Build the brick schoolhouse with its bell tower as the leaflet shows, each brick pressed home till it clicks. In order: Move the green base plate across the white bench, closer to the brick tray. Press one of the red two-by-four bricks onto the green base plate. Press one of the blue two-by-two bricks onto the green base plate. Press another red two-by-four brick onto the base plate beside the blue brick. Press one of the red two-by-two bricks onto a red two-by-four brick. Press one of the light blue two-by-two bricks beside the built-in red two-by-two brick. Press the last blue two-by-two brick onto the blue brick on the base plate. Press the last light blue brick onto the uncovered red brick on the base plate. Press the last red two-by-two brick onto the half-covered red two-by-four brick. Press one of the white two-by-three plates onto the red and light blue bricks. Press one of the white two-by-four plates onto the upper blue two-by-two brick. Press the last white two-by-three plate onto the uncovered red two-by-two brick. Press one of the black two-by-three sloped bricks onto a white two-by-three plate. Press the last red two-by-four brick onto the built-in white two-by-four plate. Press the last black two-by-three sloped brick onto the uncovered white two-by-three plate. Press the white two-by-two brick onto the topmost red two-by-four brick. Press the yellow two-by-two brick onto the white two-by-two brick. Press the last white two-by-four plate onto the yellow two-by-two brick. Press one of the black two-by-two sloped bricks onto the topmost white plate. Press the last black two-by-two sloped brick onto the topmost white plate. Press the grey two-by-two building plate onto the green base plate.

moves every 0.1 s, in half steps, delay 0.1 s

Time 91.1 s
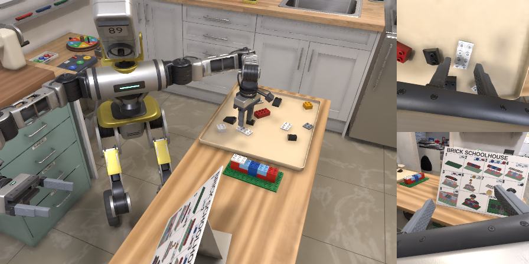C538 R418655378599507490493467406110e344658453 L545696513500600500431500427044e550661582

hold
L503516497
L504532495
L503540497
L500536500
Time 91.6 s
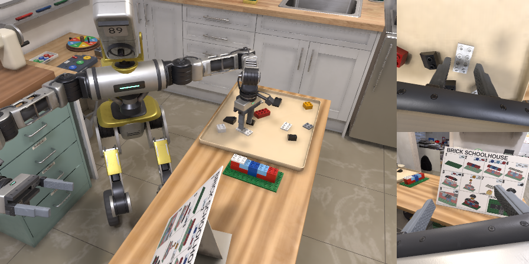C538 R418655378599507490493467406110e344658453 L546702512500600500431500427044e550661583

L499528502
L500518500
L500510500500498500500
hold
hold
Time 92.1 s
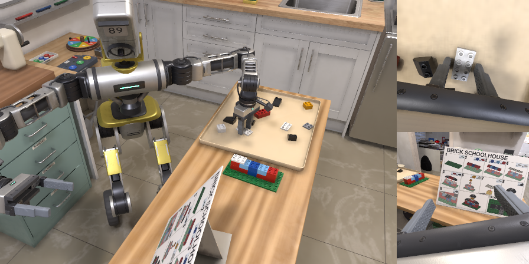C538 R418655378599507490493467406110e344658453 L545706512500600500432500427044e550661583

L500500500500500500460
L500500500500500500460
L500500500500500500469
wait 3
L501482494
L502462486
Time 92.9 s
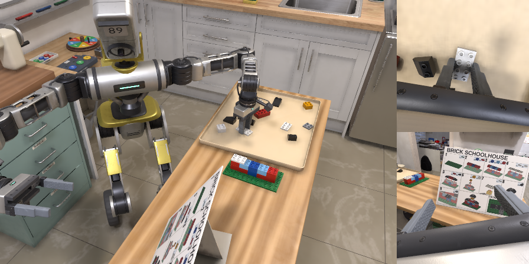C538 R418655378599507490493467406110e344658453 L545706512500600500432500427031e550661583

L502450461500496500500
L502448435500490500500
L503450408500486500500
L506454387500484500500e517486376
L506462376500482500500e507478370
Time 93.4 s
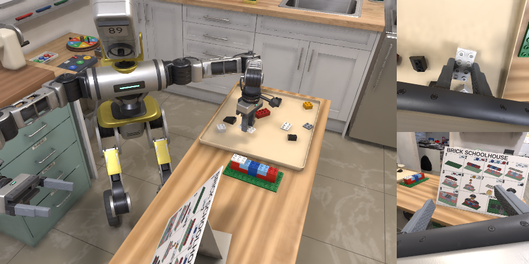C538 R418655378599507490493467406110e344658453 L546693495500600500438500422031e555660560

L507472374501482498500e494476373
L508486372499482497500
L507498374498482499500
L504512391498484499500
L503524414498488499500
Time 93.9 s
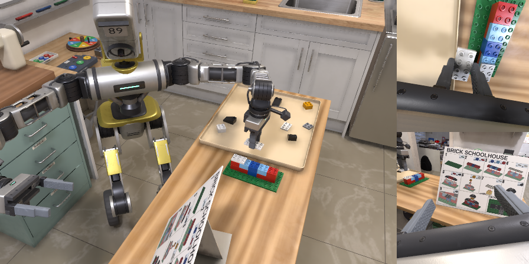C538 R418655378599507490493467406110e344658453 L548688462499600501452500412031e550655528

L502532446
L500532474499496497500
L501520492
L501508498498500499500
hold
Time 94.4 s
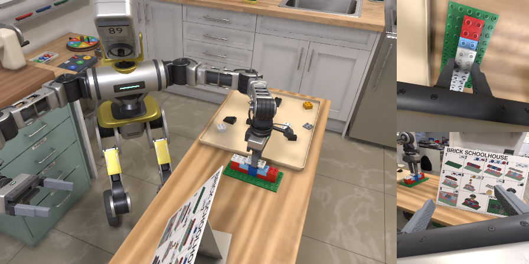C538 R418655378599507490493467406110e344658453 L547694452500600500456500410031e548656522

hold
L499500502
L497502503
L497504503
L499504502
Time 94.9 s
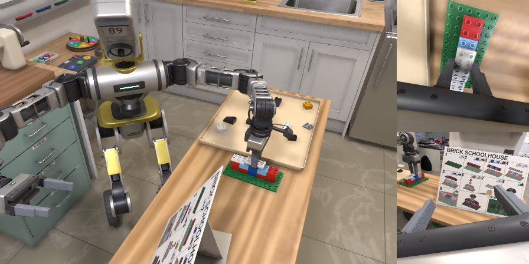C538 R418655378599507490493467406110e344658453 L547694452500600500456500410031e548657522

L500504500
L500506500
L500516500
L500524500
L500528500
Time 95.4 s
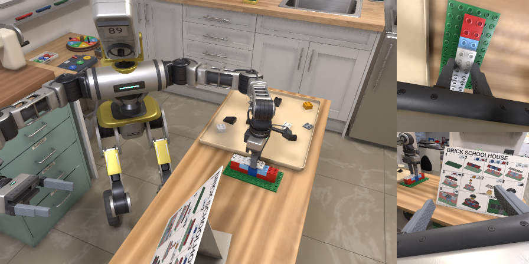C538 R418654378599507490493467406110e344658453 L547695452500600499456499410031e548657523

hold
L500520500
L500512500
L500510500
hold
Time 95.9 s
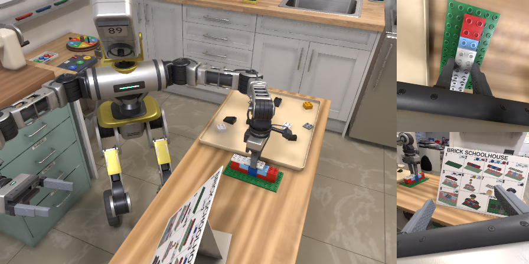C538 R418655378599507490493467406110e344658453 L547695452500600499456500410031e548657523

hold
L500518500501500503500
L500526500503500503500
L502530501
hold
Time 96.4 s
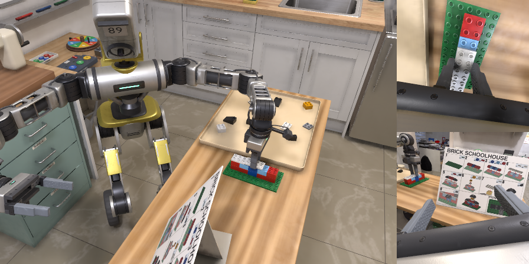C538 R418654378599507490493467406110e344658453 L547696452499600500456499410031e548658522

L502514501
L502504501
L500502500
hold
hold
hold
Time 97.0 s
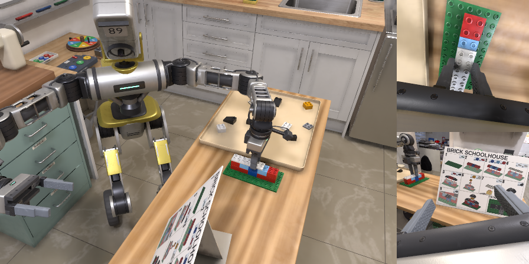C538 R418655378599507490493467406110e344658453 L547696452499600500456500410031e548658522

L499502502502500501515
L499502502502500501513
hold
hold
L500496500
L502482501
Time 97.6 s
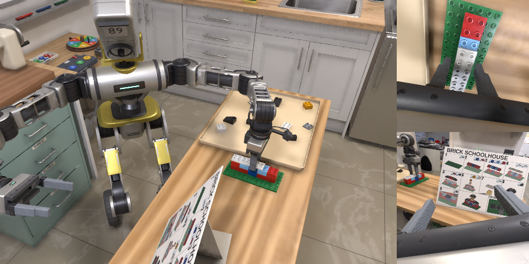C538 R418655378599507490493467406110e344658453 L547696452499600501456500410044e548658522

L503466503500498500500
L509462515500490500500
L520466530498482499500
L532478551500470500500
L543486567500460500500
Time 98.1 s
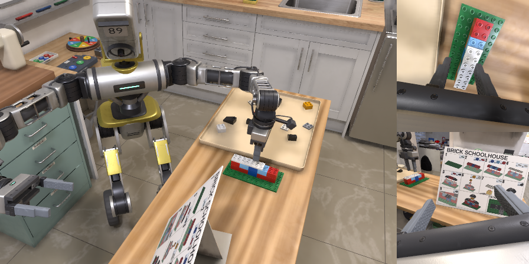C538 R418655378599507490493467406110e344658453 L551688459499600500468500405044e550655527

L551494579500452500500
L553498584500448500500
L554502587502446501500
L554506587502446501500
L555508585501448498500
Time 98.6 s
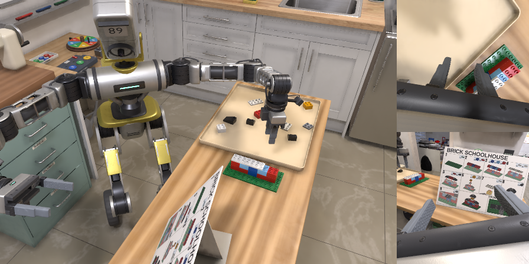C538 R418655378599507490493467406110e344658453 L565687481499600500516500401044e555657548

L555508585501448498500
L554508587500448500500
L556510588500448500500
L556512586502448501500
L554516582502448501500
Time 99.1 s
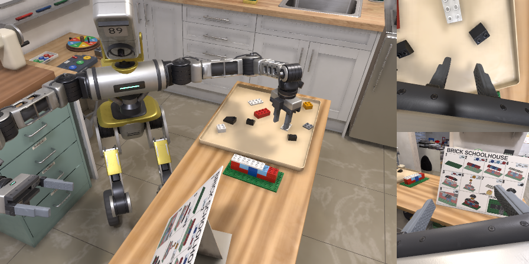C538 R418655378599507490493467406110e344658453 L580690504500600499561500421044e555660567

L546518575500454500500
L538520562501462498500
L527522542501474498500
L517522525500484500500
L508514512
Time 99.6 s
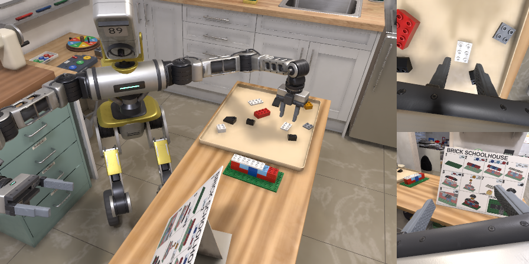C538 R418655378599507490493467406110e344658453 L589695519500600499582500443044e552661577

hold
hold
hold
L500516500
L497532501
L499538502
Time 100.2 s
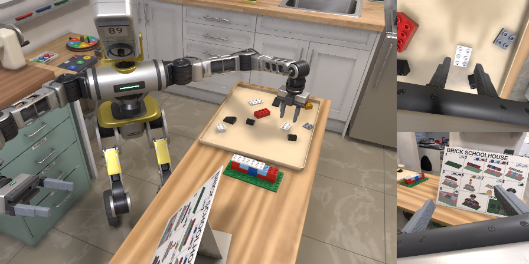C538 R418655378599507490493467406110e344658453 L590698519500600500582500443044e552661579

L500536500
L500528500
L500518500
L500510500
hold
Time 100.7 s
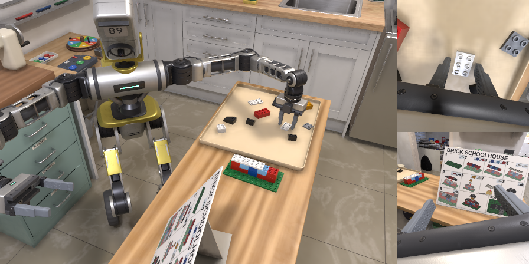C538 R418655378599507490493467406110e344658453 L589706519500600500582500443044e551661580

hold
L500500500500500500460
L500500500500500500460
L500500500500500500469
hold
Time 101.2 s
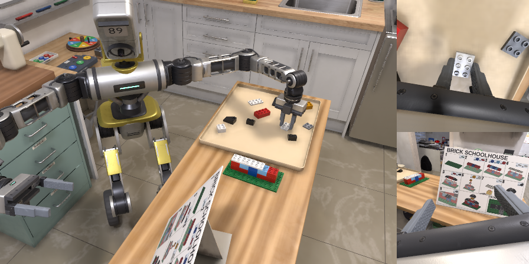C538 R418655378599507490493467406110e344658453 L589706519500600500582500443031e551661580

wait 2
L499484497500502500500
L496468489500504500500
L490460474500514500500
L483460453502526501500
L475462432502536501500
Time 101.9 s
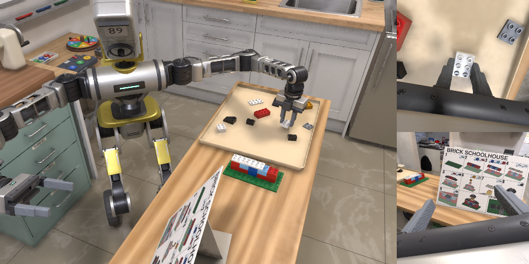C538 R418655378599507490493467406110e344658453 L587698514500600500576500435031e553661575

L468464418500544500500
L465466410500550500500e510486426
L465470406498552499500e507484424
L465478406498552499500e503484423
L465482406500552500500
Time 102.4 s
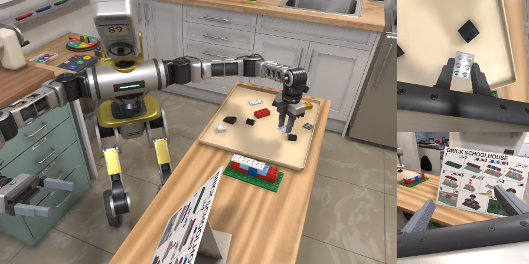C538 R418655378599507490493467406110e344658453 L578690490500600500539500408031e556658555

L465484404500554500500
L464488403498554499500
L463494405498552499500
L463498405498552499500
L464504408500552500500
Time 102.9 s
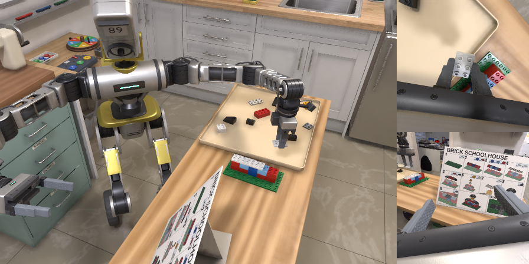C538 R418655378599507490493467406110e344658453 L568687464499600500490500400031e551655531

L465510410501550498500
L470516424499542497500
L475522441498532499500
L485524465498520499500
L490524483500510500500
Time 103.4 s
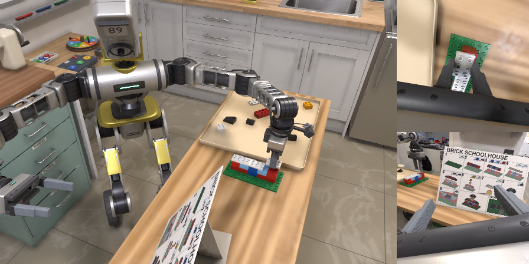C538 R418655378599507490493467406110e344658453 L561692446500600500457500410031e543654514

L496514494500504500500
L498506499
hold
hold
L499500502499500502500
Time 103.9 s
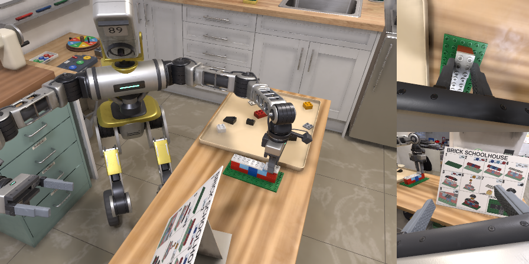C538 R418655378599507490493467406110e344658453 L560694446500600500456500410031e543655514

L497502501
L497504501
hold
L499504502
L499508502
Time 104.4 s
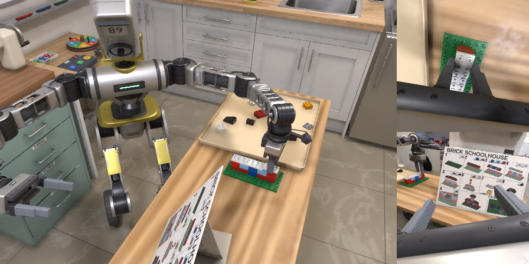C538 R418655378599507490493467406110e344658453 L560695446500600500456500410031e544656515

L500516500
L500524500
L500526500
hold
L500512500
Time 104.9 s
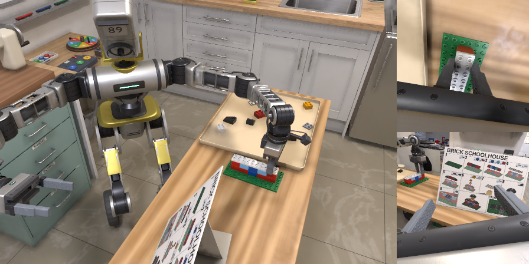C538 R418655378599507490493467406110e344658453 L559696446500600499456499410031e544657515

L500504500
L500502500
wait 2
L500502500502500501514
L500502500502500501513
hold
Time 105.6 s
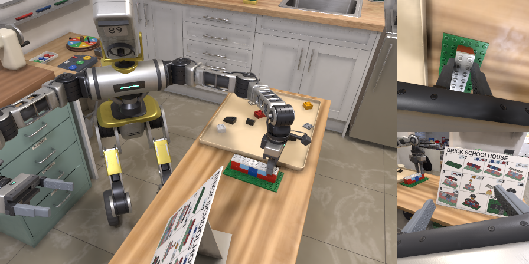C538 R418655378599507490493467406110e344658453 L560696446499600500456499410045e544657515

hold
L500488500
L500470500
L496460514
L489464535500502500500
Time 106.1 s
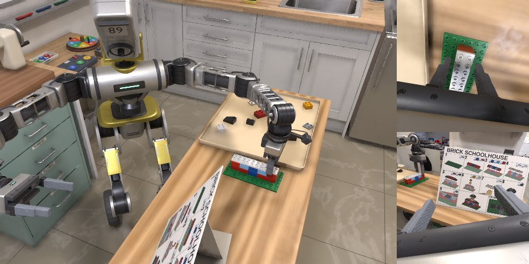C538 R418655378599507490493467406110e344658453 L559692446499600500455500410044e544654515

L482472562500504500500
L471482588500504500500
L464492607500506500500
L461500620500506500500e534512617
L459502624502506501500e524510620
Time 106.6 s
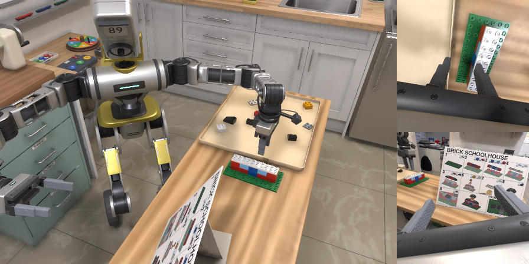C538 R418655378599507490493467406110e344658453 L553687468500600499452500412044e554656539

L458506626501506503500e513510615
L459508624501508503500
L458512626502508501500
L456514625502506501500
L457514623502506501500
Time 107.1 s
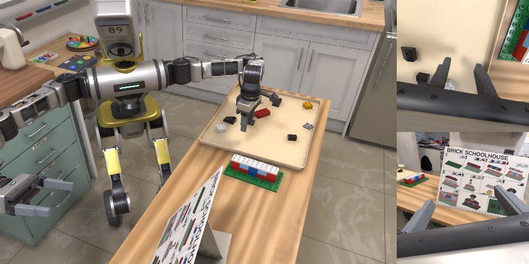C538 R418655378599507490493467406110e344658453 L542689501501600499446500416044e554660571

L460516616503506503500
L466520603501506503500e455518603
L474524580e455512583
L482524551502502501500e463500560
L491520526502502501500e478494536
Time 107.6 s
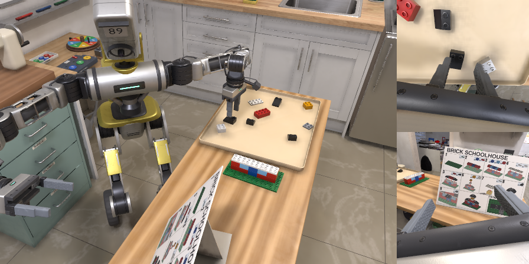C538 R418655378599507490493467406110e344658453 L533694527500600499443499418044e543662596

Le491496516
L498502504
hold
L500500500
L501508498500498500500
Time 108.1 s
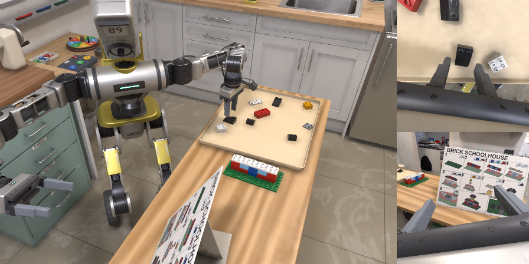C538 R418655378599507490493467406110e344658453 L532696530500600500442500418044e542662598

L501524498500492500500
L500534500500492500500
L500538500
L502532501
L502522501
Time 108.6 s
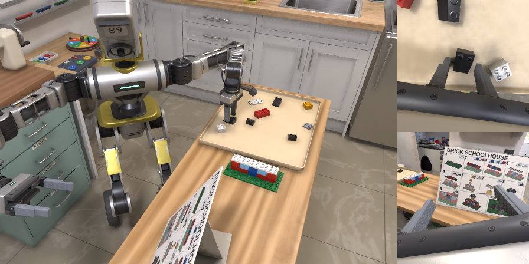C538 R418655378599507490493467406110e344658453 L532704529500600500446500416044e540661600

L500512500
hold
hold
L500498500500500500460
L500500500500500500460
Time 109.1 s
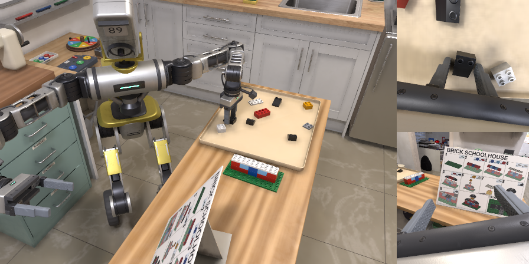C538 R418655378599507490493467406110e344658453 L532706530500600500446500416036e540661601

L500500500500500500464
hold
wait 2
L500484496
L501466487
L502456466500498500500
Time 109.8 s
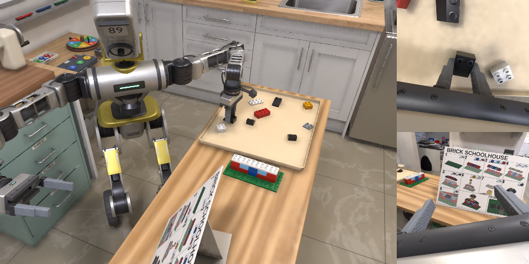C538 R418655378599507490493467406110e344658453 L532702528500600500446500416031e541661599

L502454440500496500500
L503454414500496500500
L504454395500496500500
L505460384500494500500
L504468380500494500500
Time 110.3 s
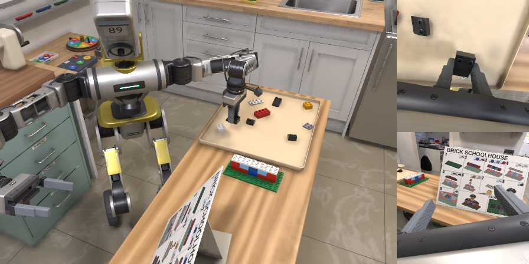C538 R418655378599507490493467406110e344658453 L533690505500600500449500414031e554660569

L503478377500494500500e510492371
L504484375498494499500
L504492375498494499500e488480388
L504500380498496499500e480472400
L507510394496496498500e479474423
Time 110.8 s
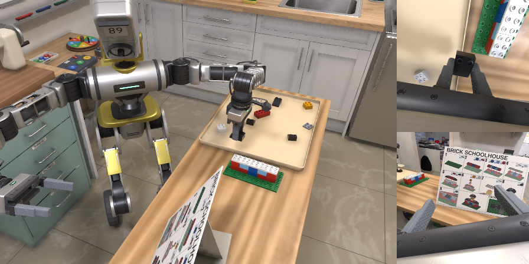C538 R418655378599507490493467406110e344658453 L534686472499600501454501411031e553656536

L506520415496496498500e479486434
L504526445
L502526470
L503518488
hold
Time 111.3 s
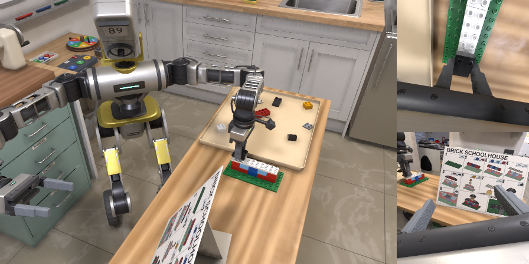C538 R418655378599507490493467406110e344658453 L534692458500600500455500411031e550655526

hold
hold
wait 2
L500504500501498498500
L500506500
L499510502
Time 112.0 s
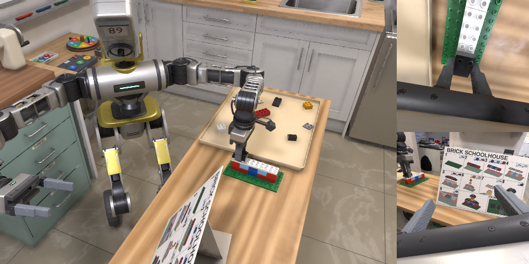C538 R418655378599507490493467406110e344658453 L535692458500600500456500410031e550655526

L499516502
L500522500
L500526500502500501500
hold
L502512501
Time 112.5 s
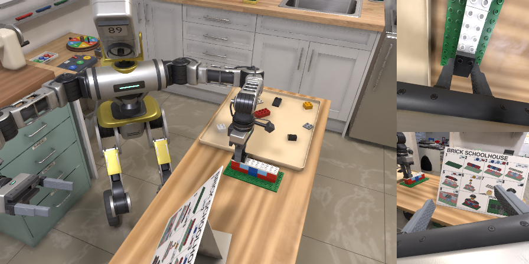C538 R418654378599507490493467406110e344658453 L534694458500600499456500410031e550656527

L502504501
L500502500
hold
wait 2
L500502500500500500514
L500502500500500500513
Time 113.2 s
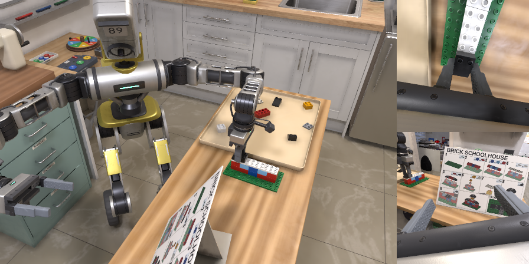C538 R418655378599507490493467406110e344658453 L534694458500600500456500410031e550656527

hold
hold
L500488500
L500470500
L503458503500496500500
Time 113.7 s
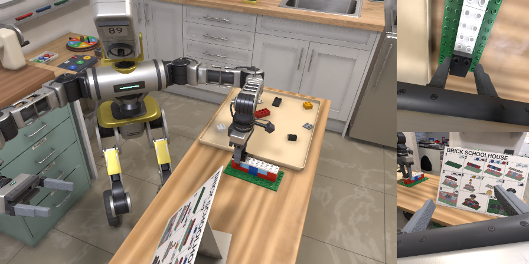C538 R418655378599507490493467406110e344658453 L534692458500600500456500410044e550655526

L504458511502492501500e499480506
L509466524500480500500e505476519
L516476539500466500500e511478540
L523486553500454500500
L525494563500444500500
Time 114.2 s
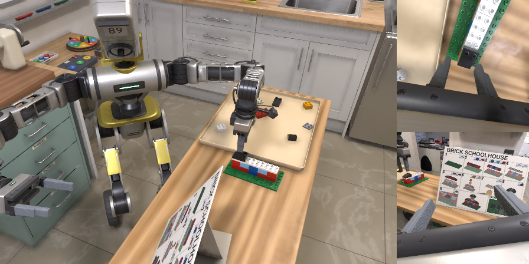C538 R418655378599507490493467406110e344658453 L537683465500600500474500403044e552650534

L528500571500440500500
L531502579502440501500
L536506588502444501500
L539508596500448500500
L541510605500458500500
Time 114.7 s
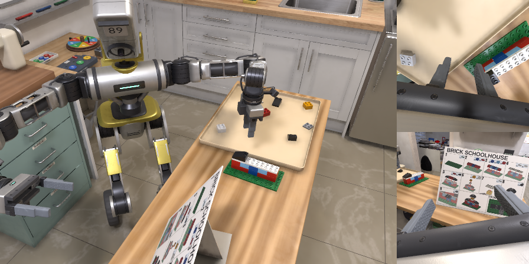C538 R418655378599507490493467406110e344658453 L546684486500600500527500404044e555655556

L542514610502470501500
L543516611502482501500
L544516613
L546518614
L545522611500500500500
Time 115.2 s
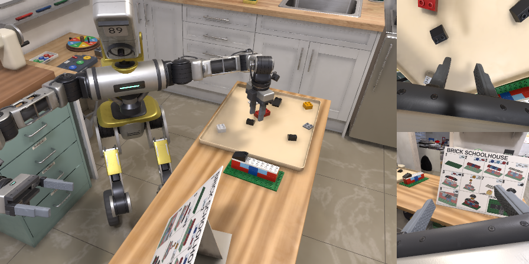C538 R418655378599507490493467406110e344658453 L557688516500600500546500411044e550663584

L540524603e452504590
Re499498502 L535524590e450480581
Re500502500 L527524568e456470561
L518524545e468474538
L509518524e483484519
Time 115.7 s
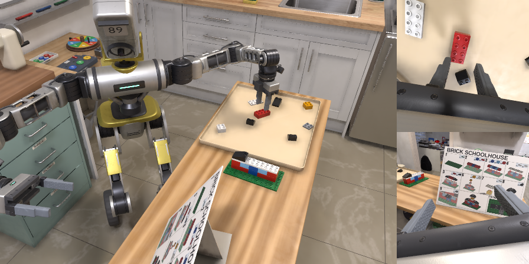C538 R418655378599507490493467406110e344658453 L567694539500600500546500411044e538660603

L505510509e492492509
hold
hold
hold
L499514497e497488503
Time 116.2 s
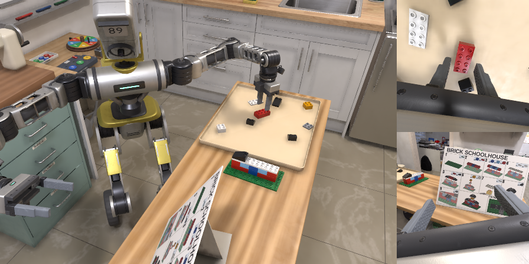C538 R418655378599507490493467406110e344658453 L568696541500600500546500411044e537659604

L499528497e493480506
L500534500
L500534500
L500526500
L500514500
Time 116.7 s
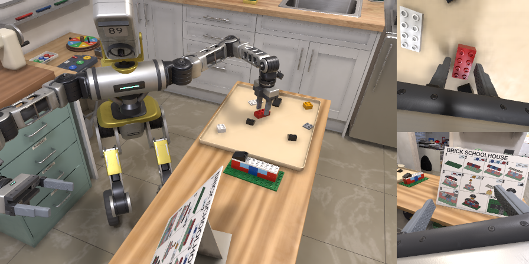C538 R418655378599507490493467406110e344658453 L568704541500600500546500411044e535656605

L500506500
hold
hold
L500500500500502500460
L500500500500502500460
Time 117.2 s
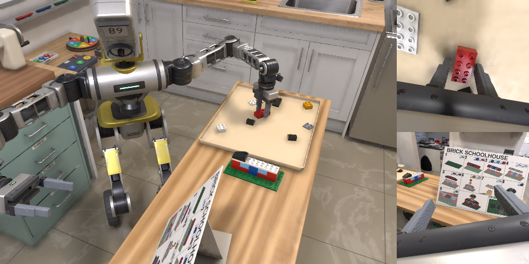C538 R418655378599507490493467406110e344658453 L568705541500600500546500411043e535656605

L500500500500500500469
hold
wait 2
L500480496
L497462488500504500500
L493454462500512500500
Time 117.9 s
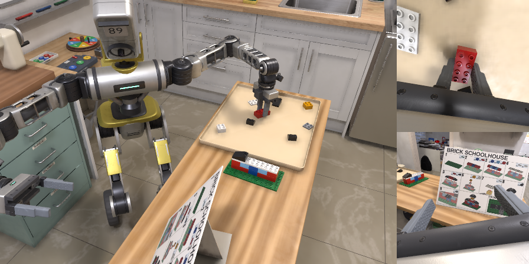C538 R418655378599507490493467406110e344658453 L568702540500600500545500411031e536656604

L487456435502520501500
L482462407502528501500
L477470387500532500500
L475476378500536500500
L476478376498538499500
